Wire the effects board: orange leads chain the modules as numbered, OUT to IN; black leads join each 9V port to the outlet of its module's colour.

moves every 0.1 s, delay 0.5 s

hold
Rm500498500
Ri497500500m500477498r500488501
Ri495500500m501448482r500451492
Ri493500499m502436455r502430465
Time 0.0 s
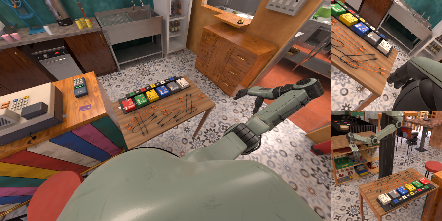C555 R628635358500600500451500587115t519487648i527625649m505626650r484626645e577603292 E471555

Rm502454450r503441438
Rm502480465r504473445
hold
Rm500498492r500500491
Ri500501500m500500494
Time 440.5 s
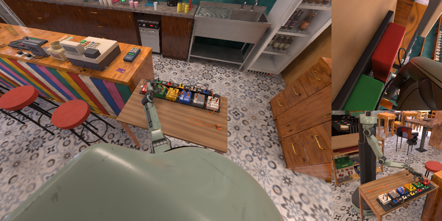C557 R485674430566534567428500570013t522534629i523579630m508553589r487549580e497650290 E538557

R503468487487500513500t500502500i500499500
R515477479486499513500t501506498i501493498m500500499r500500499
R529488471488499512500t500499500i500501500m500500501r500501500
R539499466490498510500t500499501i500502501m500500501
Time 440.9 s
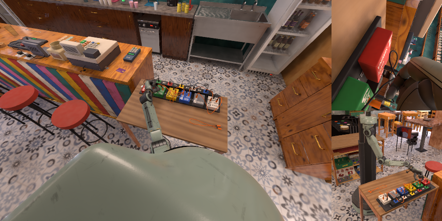C557 R483668427564540566429500570009t522537629i523576631m508553589r487549580e496651288 E538557

R544506463490498509500i499504501m500500501r500500501
R545507462490499509500
R545508461490499508500
R545508461490498508500
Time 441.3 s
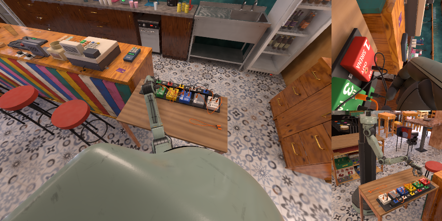C557 R485657419553563556428500569002t523541627i524570629m508553589r487548579e498649291 E538557

R546508462490498508500
R546509462490499508500
R546509462489499508500
R545509462489499507500
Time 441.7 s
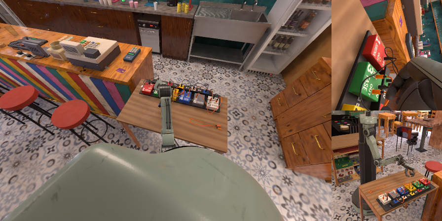C557 R503659403542577548425499567006t523538629i524574630m508553590r487549580e508654284 E538557

R545508462489499507500
R545508462489498507500
R545508463490498507500
R542508465490499507500
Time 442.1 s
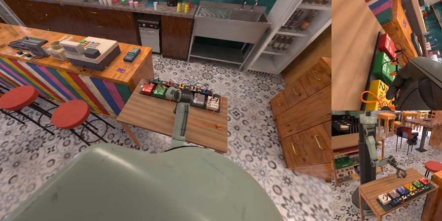C557 R522663385530587538423499564006t523538629i524574630m508553590r487549580e517657277 E538557

R533507473491499505500
R522505482494500503500
R511503491496501502500
R504501497
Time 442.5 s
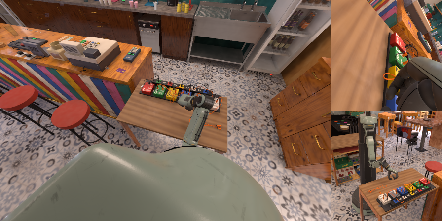C557 R541667368519595526421499561006t523538629i524574630m508553590r487549580e525657273 E538557

hold
hold
R500505500
R499511501
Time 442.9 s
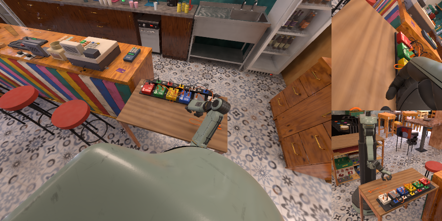C557 R553669357512598517420499560006t523538629i524574630m508553590r487549580e531656273 E538557

R498518501
R498524501
R497528501500500499500
R497527501
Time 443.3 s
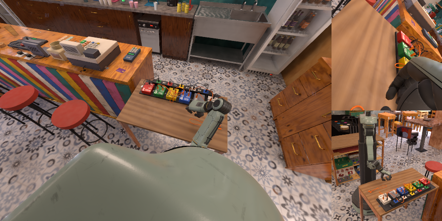C557 R553669357512598516420500560006t523538629i524574630m508553590r487549580e532656273 E538557

R498522501
R499518501
R500514501
R500510500
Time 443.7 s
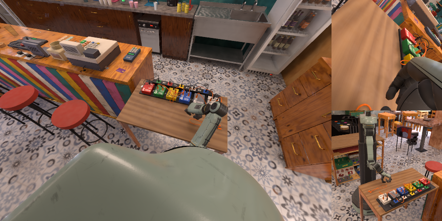C557 R553679358512598515420500560006t523538629i524574630m508553590r487549580e530657270 E538557

R500507499
R500504499
R500502500
hold
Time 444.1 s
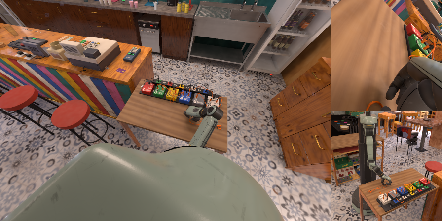C557 R552688358512598515420501560006t523538629i524574630m508553590r487549580e528658268 E538557

Ri500500501
hold
Rt500503500i500499501
Rt500505500i501496501
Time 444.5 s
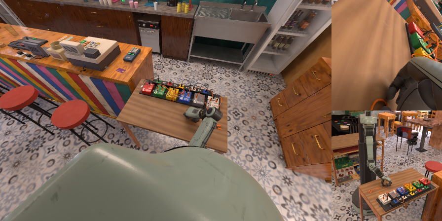C556 R552691358512598516420500560006t523538629i524574630m508553590r487549580e527659267 E538557

hold
Rt499504500i500495501
Rt500503500i500495501
Rt500503500i500495501
Rt500504500i500495500
Rt500504500i500496500
Rt500504500i501495500
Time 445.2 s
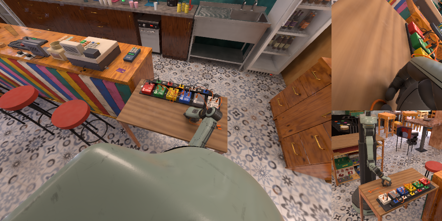C556 R552690358512598516420500560000t523542629i525571630m508553590r487549580e527659267 E538557

Rt500505499
Rt500505499i501495499
Rt500503498i500497499
Rt501506496i501495497m500500497r500500497
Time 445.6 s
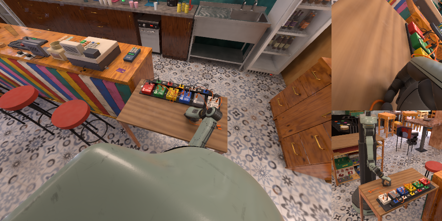C556 R552690358512598516420500560000t522546629i525565631m508552590r487549580e527659267 E538557

R500502499t501509495i501492495m500500496r500500496
R499498500500499500500t501509495
R497493500501499499500m500500496r500500497
R494485500502499498500t501508495m500500496r500500497
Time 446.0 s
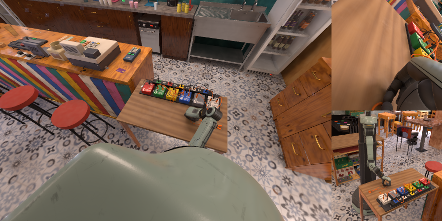C556 R552690358512598516420500560000t522548630i525563631m508552590r487549580e527658267 E538557

R491478500503499498500t501506496i501495497m500500496r500500497
R488470502505498497500t501505497i501496498m500500496r500500497
R486465503505498496500m500500496r500501497
R484463504506499496500i501495498
R483462506507499496500t501506496i501495497m500501498r500501498
